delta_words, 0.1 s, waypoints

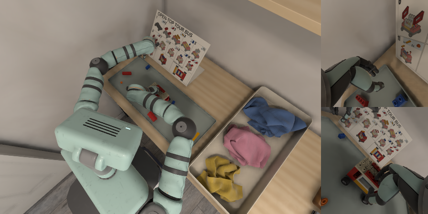R -78 793 409, 1 100 1, 73 -1 68, 14, tips 14 21 90, 15 58 89, 5 37 62. L -163 813 720, 0 100 0, 74 0 -67, 25, tips 13 -21 105, 20 -58 105, 5 -59 105. Base. Camera 897, -4 92 39, 100 4 0

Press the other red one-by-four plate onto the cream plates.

R left 1 down 6 near 1 tipleft 1 open 1t500499500i499503505m500500500 L away 1 tipaway 0 open 1t500501500i500499500m500500500 B501500500
